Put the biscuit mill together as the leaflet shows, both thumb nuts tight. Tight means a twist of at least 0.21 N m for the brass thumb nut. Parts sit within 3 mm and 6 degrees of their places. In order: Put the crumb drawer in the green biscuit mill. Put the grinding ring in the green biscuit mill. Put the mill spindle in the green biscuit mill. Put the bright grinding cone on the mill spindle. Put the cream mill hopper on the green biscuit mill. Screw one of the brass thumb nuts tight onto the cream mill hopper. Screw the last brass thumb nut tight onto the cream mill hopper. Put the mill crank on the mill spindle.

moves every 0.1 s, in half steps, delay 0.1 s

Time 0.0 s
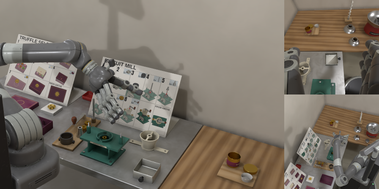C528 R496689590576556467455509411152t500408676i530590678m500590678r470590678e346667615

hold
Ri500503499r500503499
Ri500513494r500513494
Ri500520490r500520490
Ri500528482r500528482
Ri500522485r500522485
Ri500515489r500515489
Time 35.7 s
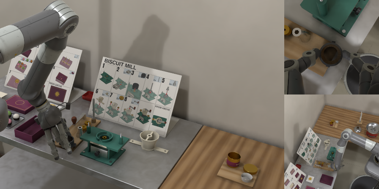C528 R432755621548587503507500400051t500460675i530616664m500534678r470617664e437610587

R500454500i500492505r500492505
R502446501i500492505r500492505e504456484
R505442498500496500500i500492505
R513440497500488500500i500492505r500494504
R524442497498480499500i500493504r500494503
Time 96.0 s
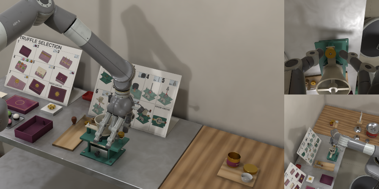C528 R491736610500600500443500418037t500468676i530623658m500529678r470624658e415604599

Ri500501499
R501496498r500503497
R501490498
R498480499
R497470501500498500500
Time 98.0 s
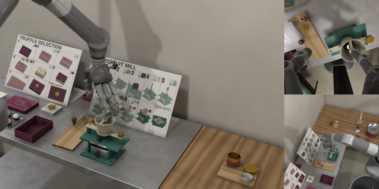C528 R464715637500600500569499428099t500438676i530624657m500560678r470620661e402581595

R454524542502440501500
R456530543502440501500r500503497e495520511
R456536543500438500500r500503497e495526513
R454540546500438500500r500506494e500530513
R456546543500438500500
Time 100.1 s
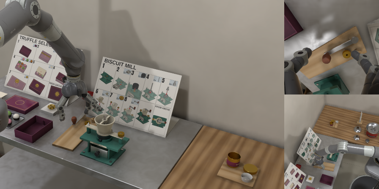C528 R435750665500600500583500555099t500438676i530624657m500560678r470619662e402610604

R500538500
R500534500
R501526498
R501514498
R500506496
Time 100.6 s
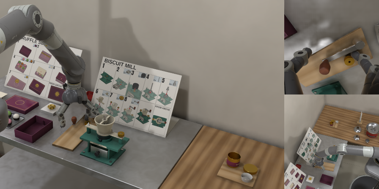C528 R435759665500600500583500555099t500438676i530624657m500560678r470619662e403618605

R501500494
R504500488
R506500483
R505500485
R503500490
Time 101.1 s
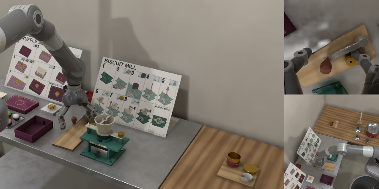C528 R436760663500600500583500555099t500438676i530624657m500561678r470619662e404617605

R500500496
hold
hold
R499500502
R496500503
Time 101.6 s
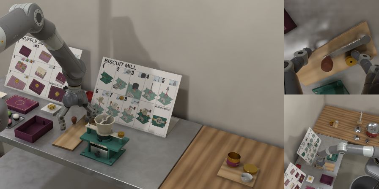C528 R436760661500600500583500555100t500438676i530624657m500561678r470619662e404616605

R495500504
R495500504
R498500499
R504500493
R506500488
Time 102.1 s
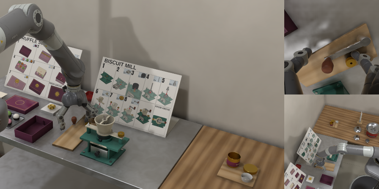C528 R435760662500600500583500555100t500438676i530624657m500561678r470619662e404617605

R506498483
R505498485
R505500491
R503502495
hold
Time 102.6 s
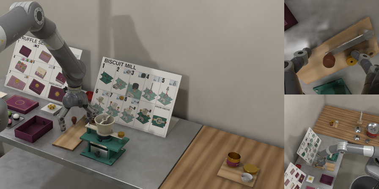C528 R437760659500600500583500555100t500438676i530624657m500561678r470619662e405614604

hold
R500492500
R499482502
R503474504502500501500
R509472505504500502500t500504500m500496500
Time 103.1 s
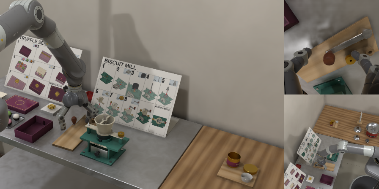C528 R437757659500600501583500555100t500438676i530624657m500561678r470619662e405612604

R517478502506500505500t500512500m500489500
R522484500508500506500t500511500m500489500
R527488500510500507500t500509500m500488500
R527490500510500507500t500505500m500488500
R528490498510500507500t500506500m500488500
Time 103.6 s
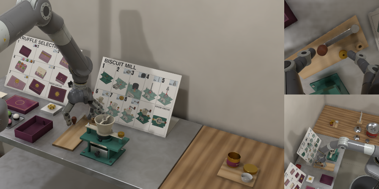C528 R442753659495600507583500555077t500448676i530624657m500548678r470619662e412608601

R528490498512500508500t500511500m500488500
R530490499512500506500t500512500m500488500
R529490501511502505500t500501499m500498499
R527492500510502507500t500504498i500496504m500491497r500503497
R522494500510500507500t500510497i500493506m500481494r500499500
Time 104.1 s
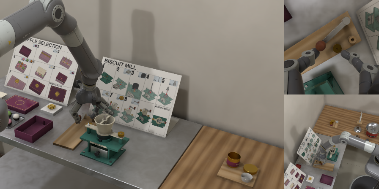C528 R449750660489598517583500555055t500456676i530624657m500534678r470619662e425605595

R519494498506500505500t500518496i500493506m500473491r500496503
R512496499504500505500i500492506r500495504
R506498501t500520496i500492506m500480494r500497502
R502500501i500492506m500492499r500498501
Rt500496504i500510492m500522509r500511491
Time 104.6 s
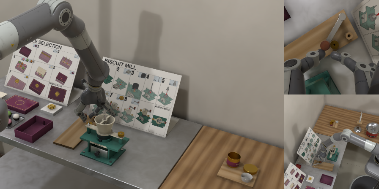C528 R453749660485597522583500555006t500475672i530614666m500504668r470610669e432606590

Rt500489506r500514489
Rt500486506i500511491r500512491
Rt500490503i500504496r500507494
hold
R500500500498504499500
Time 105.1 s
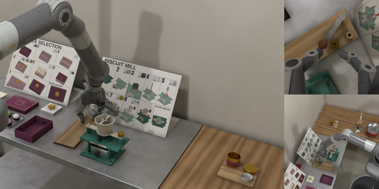C528 R453749660485596522583500555039t500466677i530624658m500528678r470624658e432606590

R500500504495510497500t500502499
R498498508490520497500t500504499
R496498512487528495500t500505498
R495500515483536494500
R494500520479542492500t500504499
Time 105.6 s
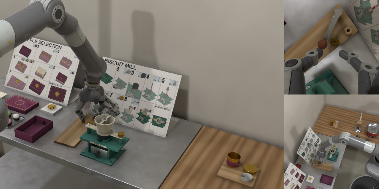C528 R453749661491598515592502540038t500467676i530624657m500528678r470625657e425606595

R496500521479540492500
R497500519483534494500
R498500513488526494500
R498500508491518495500
hold
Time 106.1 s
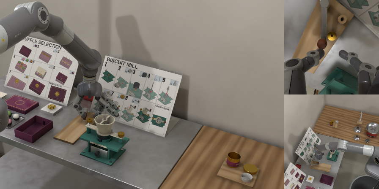C528 R452749665500600501600500507035t500470676i530624657m500528678r470625657e409616603

R499500502498502499500
Rt500499500
hold
hold
R501500503500504500500
R501498503500510500500t500499500
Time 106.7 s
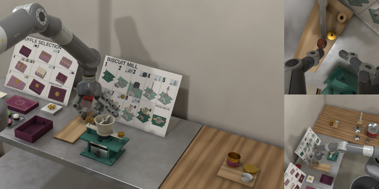C528 R452749665500600500600500506036t500470676i530624657m500528678r470625657e408617604

R500496504500520500500
R499496506500528500500
R498494508500538500500
R500492509500546500500
R498492513500552500500
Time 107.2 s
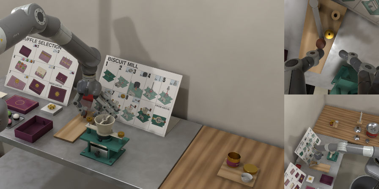C528 R452748667500600500599500484036t500469676i530624657m500528678r470625657e406617604

R497492514500556500500t500499500
R500490513501556498500
R499490511500556500500
R498492513500556500500
R498492513500556500500
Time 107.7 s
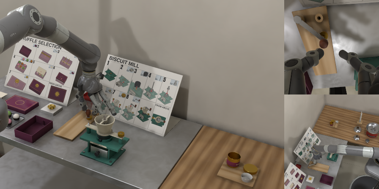C528 R452745670500600500577500436037t500469676i530624657m500529678r470625657e402620605

R499494511500554500500
R499498511500552500500
R498506508500544500500
R500512509501534498500
R502514505501524498500
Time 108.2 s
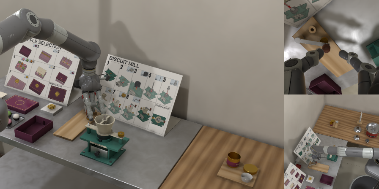C528 R451744673500600500537500407037t500468676i530624657m500529678r470625657e400624606

R499516502502516501500
R500516500502508501500
R502512501500502500500
R500508500
hold
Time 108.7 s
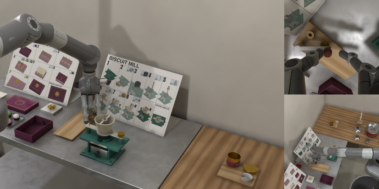C528 R451748674500600500524500403037t500468676i530624657m500529678r470625657e401629606

R500500500
hold
hold
R499500497 B501500500
R495500493 B504500500
R492500489 B507500500
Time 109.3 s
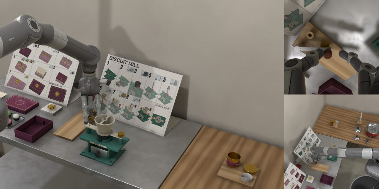C528 R451749674500600500524500403037t500468676i530624657m500529678r470625657e401629606

R488500487 B509500500
R484500483 B511500500
R480498481 B513500500
R481500479 B514500500
R483500480e474480503 B514500500
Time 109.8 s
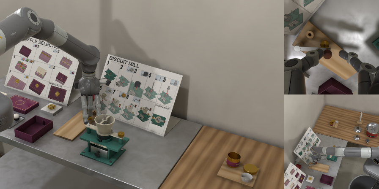C528 R451749674500600500524500403037t500468676i530624657m500529678r470625657e400623611

R482500478 B514500500
R483498480 B513500500
R484500483 B512500500
R488500483 B510500500
R492498489 B507500500
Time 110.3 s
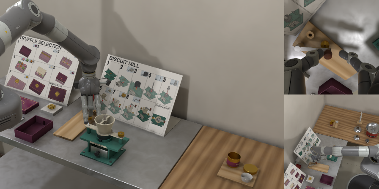C528 R451749674500600500524500403037t500468676i530624657m500529678r470625657e399617618

R494498495 B504500500
R496500495
hold
hold
hold
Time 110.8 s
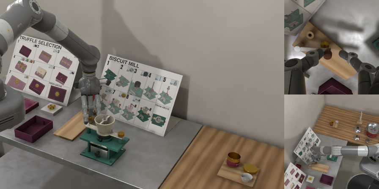C528 R451749674500600500524500403037t500468676i530624657m500529678r470625657e399616619

R501498503500506500500
R499496506500512500500
R497494510500518500500
R498492513500524500500
R500494513500528500500
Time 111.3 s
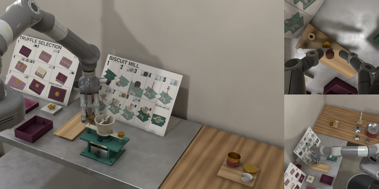C528 R451748676500600500513500401037t500468676i530624657m500529678r470625657e399617619

R499500515500528500500
R498502513500524500500
R497504510500520500500
R499506506500512500500
R499508502502506501500
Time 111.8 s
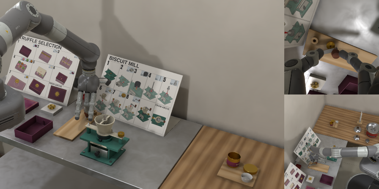C528 R451748679500600499490499401037t500468676i530624657m500529678r470625657e397621619

hold
hold
hold
Rm500498500
hold
R502508501m500497500
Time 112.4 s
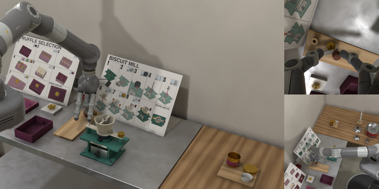C528 R451749679500600500489500401039t500468676i530624657m500530678r470625657e397621619

R500516500
R500528500
R500534500m500499500
R501536498m500501500
R503534499t500504500m500496500
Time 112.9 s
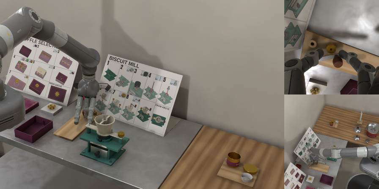C528 R450755679500600500489500401036t500468676i530624657m500528678r470625657e399626619

R502524501m500495500
R500514500t500504500
Rt500504500m500495500
Rt500504500m500495500
Rt500504500m500495500
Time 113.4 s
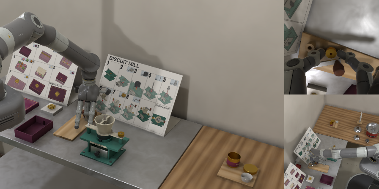C528 R451760679500600500489500401026t500473676i530624657m500523678r470625657e400631619

Rt500501500m500498499
Rt500503499i500498502m500493497r500498501
Rt500507497i500493506m500488495r500494505
Rt500509497m500485495r500493506
Ri500492506m500486495r500492506
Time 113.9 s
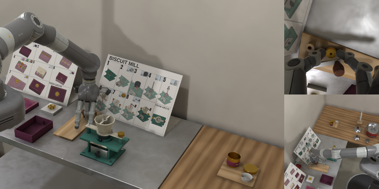C528 R451760679500600500489500401023t500474675i530621660m500520678r470621660e400631619

Rt500509497i500492506r500492506
R500494500i500492506r500492506
R501486498i500492505r500492505
R501472494i500492505r500492505
R501458489i500492505r500492505
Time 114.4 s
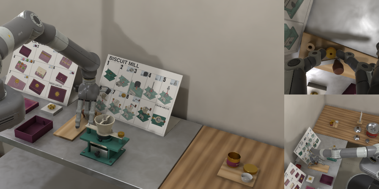C528 R451758679500600500489500401022t500475675i530609669m500520678r470609669e400630619

R501442480500498500500i500492505r500492505
R503430472i500492505r500492505
R504420462498498499500
R504416453498496499500
R506414445
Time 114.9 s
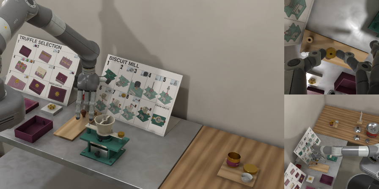C528 R451738670501600501491501400022t500475675i530598675m500520678r470598675e394606618

R508418437497496501500
R507426429497496501500
R509436424497496501500
R509452415497496501500
R511470412497494501500
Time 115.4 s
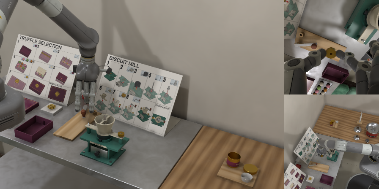C528 R453720653500600501494501400022t500475675i530598675m500520678r470598675e393586612

R510494413497494501500
R509512420497496501500
R506530436
R507538452498498499500
R504540466e516518508
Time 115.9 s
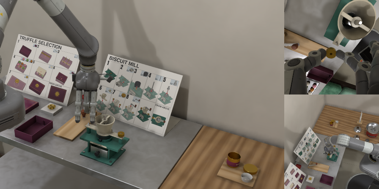C528 R455723631500600500499500400022t500475675i530598675m500520678r470598675e399576606

R503534481500498500500e513520509
R499526493
R501516498
R500508500
hold
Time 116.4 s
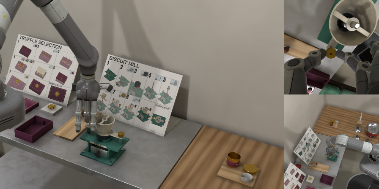C528 R456730628500600500500500400022t500475675i530598675m500520678r470598675e401580608

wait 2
R503502499
R504504497
R504510497
R501514498
R500518500
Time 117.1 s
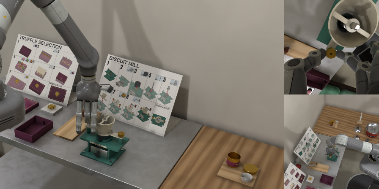C528 R456731628500600500499500400022t500475675i530598675m500520678r470598675e402581608

R500518500
R500512500
R500508500
hold
hold
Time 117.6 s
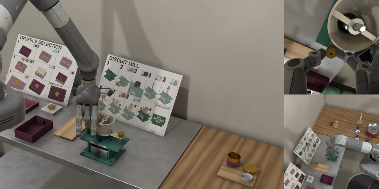C528 R456735628500600500500500400022t500475675i530598675m500520677r470598675e404584609

R500502500500532500500t500511496i500500499m500483494r500501499
R500502500500564500500t500518494i500501499m500474489
R498500499500576500500t500520493i500500499m500471487
R500500500500570500500t500515495i500499501m500477491r500499500
R500502500500542500500t500505499i500499501m500492498r500499500
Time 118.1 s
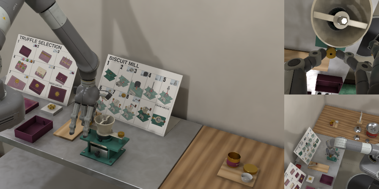C528 R456735628500600500462500408021t500475675i530598675m500520677r470599675e398587611

R500500500500514500500t500499500m500501500
Rt500497500m500502500
Rr500501500
hold
hold
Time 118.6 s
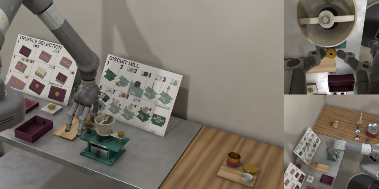C528 R456735628500600500445500416026t500473675i530597676m500522678r470598675e396588612

hold
R502500496
R509500473t500502500
R522500457
R530500489
R527500534t500504499
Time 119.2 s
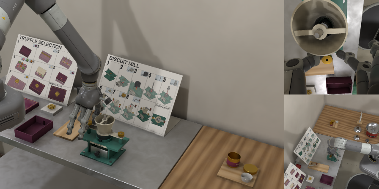C528 R459735622500600500445500416027t500472676i530597676m500522678r470599675e399587612

R483500561t500501500i500512493m500503500r500512493
R438500556t500499500i500516490r500516490
R423498519i500516490r500516490
R454498472i500513491m500492498r500511492
R515502440i500510492r500509493
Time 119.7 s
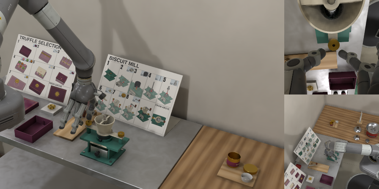C528 R450735631500600500445500416030t500473675i530612666m500526678r470614666e392589613

R565500443i500509493m500499500r500508494
R577500476
R544502524t500508498
R483500559i500501499r500501499
R435500557t500501500i500501499r500501499
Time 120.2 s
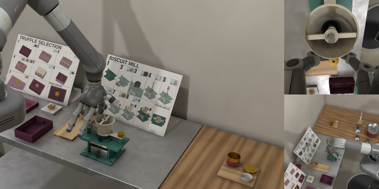C528 R461735628500600500445500416030t500472676i530623658m500525678r470623658e400589612

R428498517m500496499
R458498468m500492498
R516500438i500501499m500498500
R562500444
R574502477
